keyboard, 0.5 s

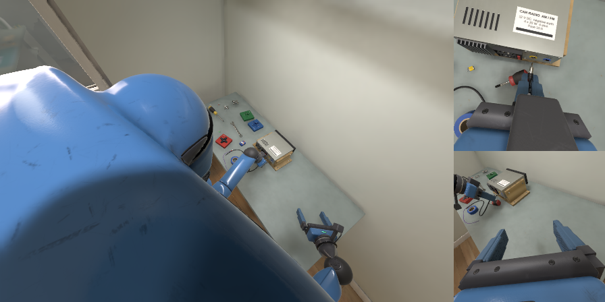R 381 734 136, 10 51 86, 99 3 -13, 94. L 225 834 467, 47 83 30, 53 0 -84, 9. Camera 900, 0 84 55, 100 0 0

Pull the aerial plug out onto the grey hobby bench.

R> a1 L> a2 r1 x9
